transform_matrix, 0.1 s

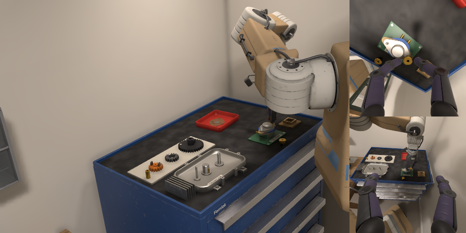R 314 56 324, 57 65 -50, 76 -66 0, 126, tips 0 -74 146, 0 74 147. L 502 228 67, 0 0 -100, 100 -4 0, 27, tips 0 22 146, 0 -22 147. Base. Camera -777 462 634, 92 6 -39, 3 -99 -10
right matrix: 0.328 0.755 0.568 0.314 0.376 -0.656 0.655 0.056 0.866 -0.001 -0.499 0.324; gripper: 0.126; thumb: 0.000 -0.074 0.146; index: 0.000 0.074 0.147
left matrix: 0.041 0.999 0.002 0.502 0.999 -0.041 -0.002 0.228 -0.002 0.002 -1.000 0.067; gripper: 0.027; thumb: 0.000 0.022 0.146; index: 0.000 -0.022 0.147
base: 0.000 0.000 0.000

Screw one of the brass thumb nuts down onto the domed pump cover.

left matrix: -0.459 0.889 0.002 0.502 0.889 0.459 -0.001 0.228 -0.002 0.001 -1.000 0.067; thumb: 0.000 0.022 0.147; index: 0.000 -0.021 0.146
